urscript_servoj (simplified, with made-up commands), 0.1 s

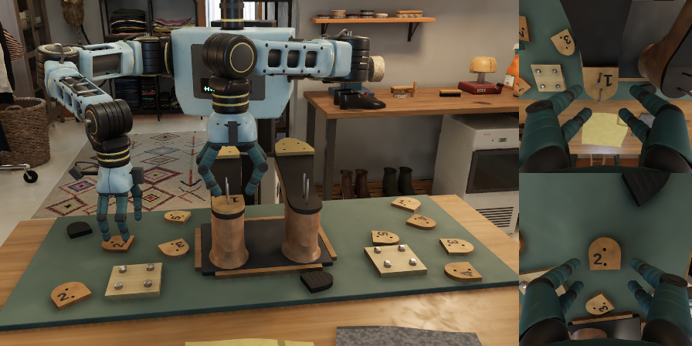R joints 93 31 -103 84 94 -79 -135, 529 -132 943, 0 0 -100, -99 -12 0, 67, tips 19 -42 131, 19 41 131, -19 41 131, -19 -41 131. L joints 98 19 -90 62 -85 96 150, 580 112 1070, 0 0 -100, -29 96 0, 63, tips 19 40 131, 19 -39 131, -19 -28 130, -19 27 130. Torso joints 729. Base. Camera 1288 279 1383, -91 -15 -37, -17 99 0
right: servoj([1.6187, 0.5326, -1.7953, 1.4591, 1.6335, -1.3735, -2.3484])
right: rq_move(103)
right: set_thumb([0.019, -0.042, 0.131])
right: set_index([0.019, 0.041, 0.131])
right: set_middle([-0.019, 0.041, 0.131])
right: set_ring([-0.019, -0.041, 0.131])
left: servoj([1.7152, 0.3311, -1.5649, 1.0748, -1.4759, 1.6780, 2.6121])
left: rq_move(111)
left: set_thumb([0.019, 0.040, 0.131])
left: set_index([0.019, -0.039, 0.131])
left: set_middle([-0.019, -0.028, 0.130])
left: set_ring([-0.019, 0.027, 0.130])
set_torso([0.729])
set_base([0.000, 0.000, 0.0000])

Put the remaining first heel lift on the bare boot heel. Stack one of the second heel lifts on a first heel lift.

right: servoj([1.6196, 0.5320, -1.7954, 1.4609, 1.6330, -1.3741, -2.3461])
right: rq_move(102)
left: servoj([1.7982, 0.5501, -1.5500, 1.3557, -1.4095, 1.7449, 2.6061])
left: rq_move(95)
left: set_thumb([0.019, 0.043, 0.131])
left: set_index([0.019, -0.043, 0.131])
left: set_middle([-0.019, -0.043, 0.131])
left: set_ring([-0.019, 0.042, 0.130])
